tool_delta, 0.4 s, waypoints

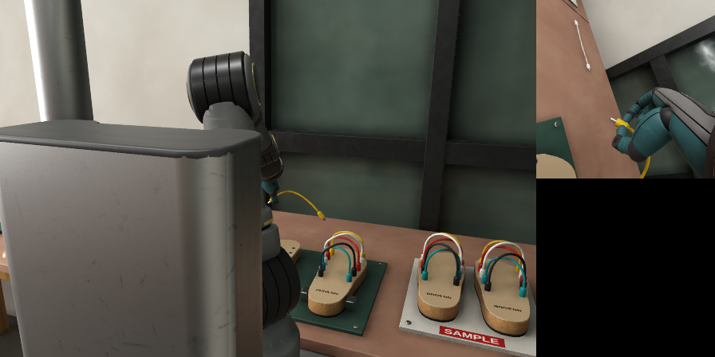R 17 324 1018, 28 93 24, -7 -23 97, 0, tips 15 30 90, 15 47 92, 5 38 52. Base. Camera 454, 0 26 97, 100 1 0

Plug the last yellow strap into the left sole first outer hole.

R519465496501473491500t502515490i504484489m500500499 B500500500
